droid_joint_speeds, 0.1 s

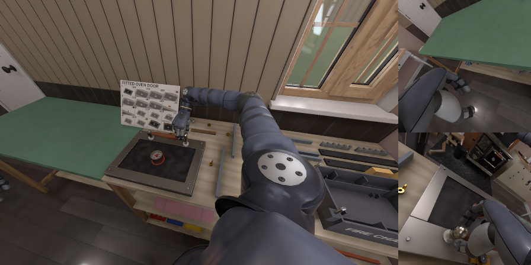R joints 78 63 -88 65 125 -89 -105, 499 -422 102, 0 1 -100, -24 97 1, 34, tips 15 22 125, 23 71 125, 6 71 125, -10 40 66, -21 39 59. L joints 74 29 -64 61 59 -63 16, 738 207 153, 0 0 -100, -97 22 0, 29, tips 15 -24 125, 24 -69 125, 6 -69 126, -10 -40 66, -21 -39 60. Torso joints 661. Base. Head -51 42. Camera 103 -65 599, 47 -57 -67, -77 -63 0

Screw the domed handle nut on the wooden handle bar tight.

[0.09, -0.60, -0.05, -0.51, -0.61, -1.01, -1.55, 0.64, 0.000, 0.000, 0.000, 0.000, 0.000, 0.000, 0.000, 0.000, 0.000, 0.000, 0.000, 0.000, 0.000, 0.000, 0.000, 0.00, 0.00, 0.00, -0.01, 0.00, 0.00, -0.01, 0.69, 0.000, 0.000, 0.000, 0.000, 0.000, 0.000, 0.000, 0.000, 0.000, 0.000, 0.000, 0.000, 0.000, 0.000, 0.000, 0.000, 0.000, 0.000, 0.00, 0.00, 0.00]
